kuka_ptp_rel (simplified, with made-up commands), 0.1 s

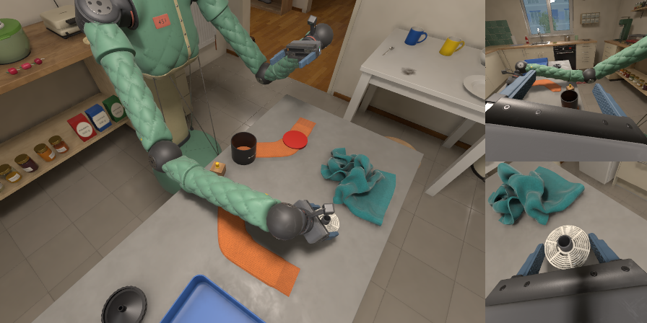R joints 47 17 -9 63 -118 81 -56, 1046 -270 49, 38 66 -65, 87 -50 0, 83. L joints 33 17 -14 113 -77 77 -56, 695 28 307, -9 -99 -7, -95 11 -28, 110. Torso joints 666. Camera 1041 -668 729, -38 49 -78, 79 61 0

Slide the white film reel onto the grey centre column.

R: GRIP(94.0)
